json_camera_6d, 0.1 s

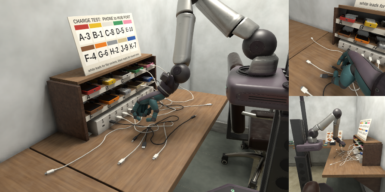R -4 103 831, -15 98 -9, -91 -11 39, 11, tips 17 28 106, 17 65 108, 7 44 74, -10 41 66, -21 39 60. Base. Camera 479, -5 -93 -37
{"arm": {"position": [-0.004, 0.103, 0.831], "rotation": [-0.374, -0.140, -0.917, -0.915, -0.108, 0.390], "gripper": 0.011, "thumb": [0.017, 0.028, 0.106], "index": [0.017, 0.065, 0.108], "middle": [0.007, 0.044, 0.074], "ring": [-0.010, 0.041, 0.066], "little": [-0.021, 0.039, 0.060]}, "base": [0.000, 0.000, 0.000]}

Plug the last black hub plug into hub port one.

{"arm": {"position": [0.003, 0.143, 0.835], "rotation": [-0.178, -0.139, -0.974, -0.983, -0.024, 0.183], "gripper": 0.011, "thumb": [0.017, 0.028, 0.106], "index": [0.017, 0.065, 0.108], "middle": [0.007, 0.044, 0.074], "ring": [-0.010, 0.041, 0.066], "little": [-0.021, 0.039, 0.060]}, "base": [0.000, 0.000, 0.000]}
